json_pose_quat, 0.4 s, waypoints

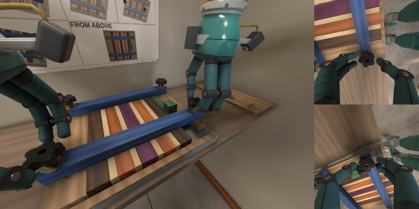R 348 -192 91, 1 3 -100, -97 26 0, 46, tips 0 -32 146, 12 31 147, -12 32 147. L 320 76 91, 1 -1 -100, -99 12 -1, 45, tips 0 32 145, 12 -32 146, -12 -30 146. Base. Head -22 33. Camera 191 -33 212, 78 -31 -55, -37 -93 0
{"right": {"position": [0.348, -0.192, 0.091], "rotation": [0.015, -0.609, 0.793, 0.010], "gripper": 0.046, "thumb": [0.000, -0.032, 0.146], "index": [0.012, 0.031, 0.147], "middle": [-0.012, 0.032, 0.147]}, "left": {"position": [0.320, 0.076, 0.091], "rotation": [0.001, -0.663, 0.749, -0.006], "gripper": 0.045, "thumb": [0.000, 0.032, 0.145], "index": [0.012, -0.032, 0.146], "middle": [-0.012, -0.030, 0.146]}, "base": [0.000, 0.000, 0.000], "head": [-0.382, 0.580]}

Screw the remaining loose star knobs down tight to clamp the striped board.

{"right": {"position": [0.347, -0.192, 0.089], "rotation": [0.019, -0.880, 0.475, 0.005], "gripper": 0.045, "index": [0.012, 0.030, 0.147], "middle": [-0.012, 0.031, 0.147]}, "left": {"position": [0.320, 0.076, 0.089], "rotation": [-0.001, -0.912, 0.410, -0.004], "gripper": 0.046, "index": [0.012, -0.031, 0.147]}}
